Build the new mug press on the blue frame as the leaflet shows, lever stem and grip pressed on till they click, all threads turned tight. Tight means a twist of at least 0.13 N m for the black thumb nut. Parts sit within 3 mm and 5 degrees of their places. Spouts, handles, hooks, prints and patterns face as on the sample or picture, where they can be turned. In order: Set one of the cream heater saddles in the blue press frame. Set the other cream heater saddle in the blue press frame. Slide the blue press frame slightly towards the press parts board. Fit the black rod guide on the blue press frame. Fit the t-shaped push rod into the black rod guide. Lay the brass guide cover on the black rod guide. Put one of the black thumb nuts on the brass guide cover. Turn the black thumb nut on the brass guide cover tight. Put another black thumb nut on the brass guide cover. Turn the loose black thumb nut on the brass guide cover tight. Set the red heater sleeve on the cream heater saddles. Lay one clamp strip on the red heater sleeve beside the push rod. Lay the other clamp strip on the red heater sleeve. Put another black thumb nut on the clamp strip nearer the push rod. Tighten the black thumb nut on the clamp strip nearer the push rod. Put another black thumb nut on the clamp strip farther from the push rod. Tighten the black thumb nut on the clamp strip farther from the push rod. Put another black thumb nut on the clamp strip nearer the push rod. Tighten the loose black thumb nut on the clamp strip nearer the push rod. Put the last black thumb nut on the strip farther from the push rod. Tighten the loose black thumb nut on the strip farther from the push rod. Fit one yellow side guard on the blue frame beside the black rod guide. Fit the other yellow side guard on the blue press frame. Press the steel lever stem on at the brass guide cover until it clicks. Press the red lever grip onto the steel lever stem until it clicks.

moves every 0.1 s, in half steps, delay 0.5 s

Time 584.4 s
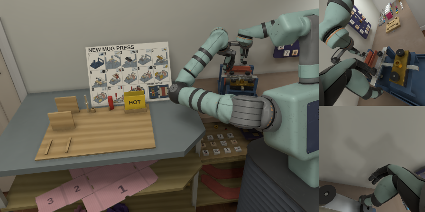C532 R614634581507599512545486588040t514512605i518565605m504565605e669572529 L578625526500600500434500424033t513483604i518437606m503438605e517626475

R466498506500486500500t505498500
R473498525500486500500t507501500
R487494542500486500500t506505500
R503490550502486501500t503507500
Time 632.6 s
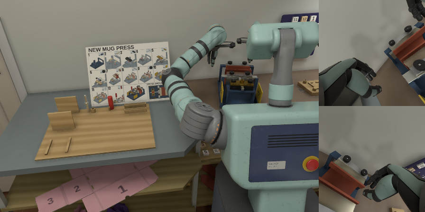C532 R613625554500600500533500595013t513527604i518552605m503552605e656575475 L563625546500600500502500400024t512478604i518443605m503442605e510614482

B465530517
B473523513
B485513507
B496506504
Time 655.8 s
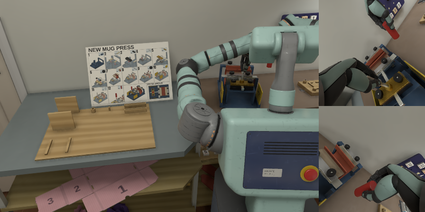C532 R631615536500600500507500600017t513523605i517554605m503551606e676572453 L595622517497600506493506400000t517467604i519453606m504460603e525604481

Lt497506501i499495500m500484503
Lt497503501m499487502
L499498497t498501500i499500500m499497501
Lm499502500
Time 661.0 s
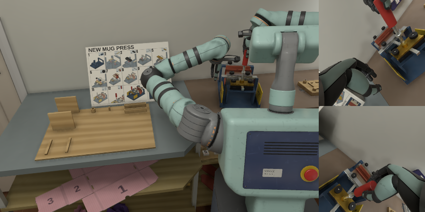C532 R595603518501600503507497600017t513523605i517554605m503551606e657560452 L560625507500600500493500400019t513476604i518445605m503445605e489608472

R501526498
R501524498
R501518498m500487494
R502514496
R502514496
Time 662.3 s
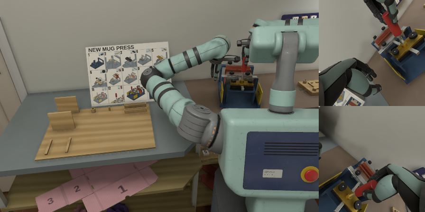C532 R594612518500600504506496600014t513525604i516554605m501550605e658564455 L559625507500600500493500400019t513476604i518445605m503445605e489608472

R499518502
R499504502
R500498500
R499492497
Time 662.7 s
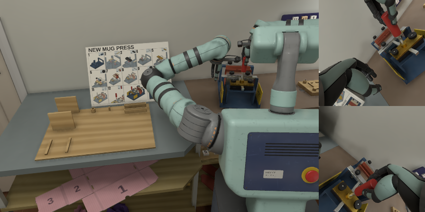C532 R595613518500600505507495600014t516526604i520554605m505551605e658564455 L560625507500600500493500400019t513476604i518445605m503445605e490609472

R499492497
hold
hold
hold
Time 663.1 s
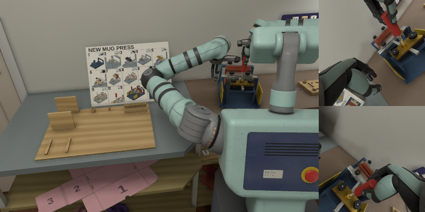C532 R595612518500600503507497600014t515525604i519553605m505551605e658564455 L560625507500600500493500400019t513476604i518445605m503445605e490609472

Rt502530487i498481493m499488495
Rt500511497i499493498m499496498
Rt500499500i500501500m500501500
Rt500499500
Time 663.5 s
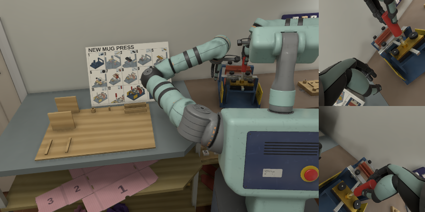C532 R595612518501600503507497600015t515525604i519553605m505551606e658563454 L560625507500600500493500400019t513476604i518445605m503445605e489608472

Rt500499500i500502500m501502500
Rt500499500i500502500m501502500
Rt500495499i500506499m501507499
Rt499492499i499508500m500511499
Rt498495500i498506500m499510499
Ri498502500m498504500 L501498498
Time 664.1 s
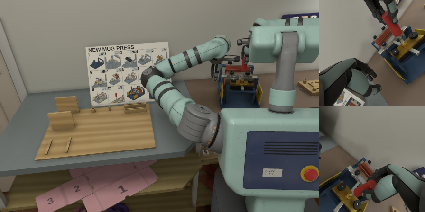C532 R595612518501600503507497600019t515522605i520555605m505552606e658563454 L560625507500600500493500400019t513476604i518445605m503445605e489608472

hold
Rt499501500
hold
hold
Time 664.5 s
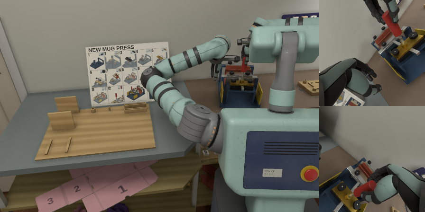C532 R595611518501600503507497600028t515519604i520560605m505558605e658563454 L559625507500600500493500400019t513476604i518445605m503445605e489608472

R501478498t500495500i500506500m500505500 Lt500506500i500494500m500494500
R503458495t500489500i500511500m500511500 Lt500512500i500488500m500489500
R512444484t500487500i500513500m500513500 Lt500517500i500484500m500484500
R527440471 Lt500517500i500484500m500484500
R544456452497500501500
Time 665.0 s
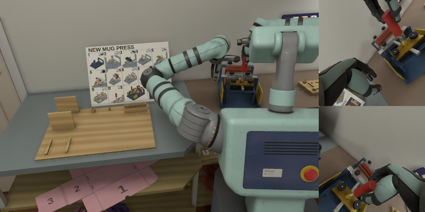C532 R595611518501600503507497600033t513516604i518562605m504562605e658563454 L559625507500600500493500400019t513476604i518445605m503445605e489608472

R556478440496500500500
R561488434 Lt500502500
R561492434
R554492439496500500500e559510468
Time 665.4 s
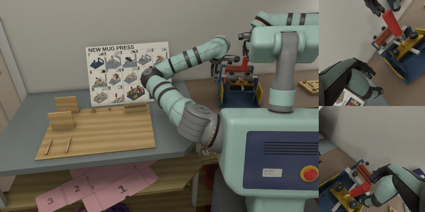C532 R596604517501600503507497600051t513508605i518571605m503571605e658560452 L559625507500600500493500400038t513486605i518435605m503435605e489608472

R544492448e548516478
R525494470
hold
R501498498
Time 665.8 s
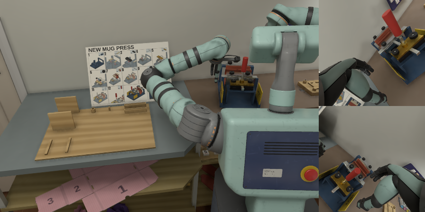C532 R607598505500600502506498600060t513503604i518576605m503576605e671557443 L560625507500600500493500400060t513497605i518425605m503424605e489608472

hold
hold
hold
hold
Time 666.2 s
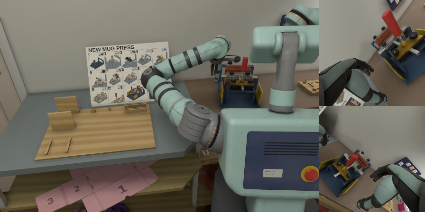C532 R616597494500600500506500600060t513503604i518576605m503576605e681559436 L560625507500600500493500400060t513497605i518425605m503424605e489608472

hold
hold
hold
hold
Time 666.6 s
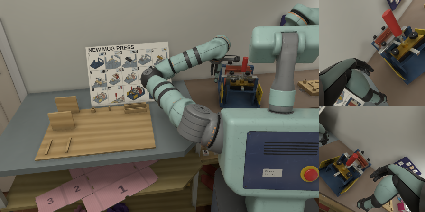C532 R616597494500600500506500600060t513503604i518576605m503576605e681559436 L560625507500600500493500400060t513497605i518425605m503424605e489608472

hold
hold
hold
hold
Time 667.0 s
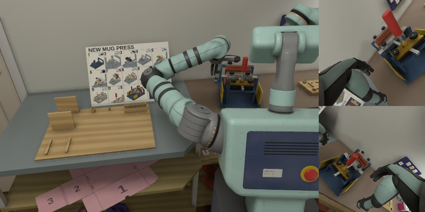C532 R616597494500600500506500600060t513503604i518576605m503576605e681559436 L560625507500600500493500400060t513497605i518425605m503424605e489608472

hold
hold
hold
hold
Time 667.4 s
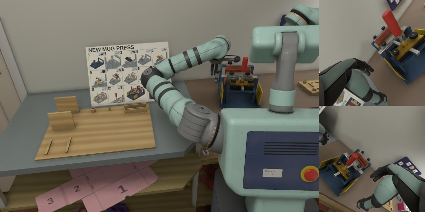C532 R616597494500600500506500600060t513503604i518576605m503576605e681559436 L560625507500600500493500400060t513497605i518425605m503424605e489608472

done
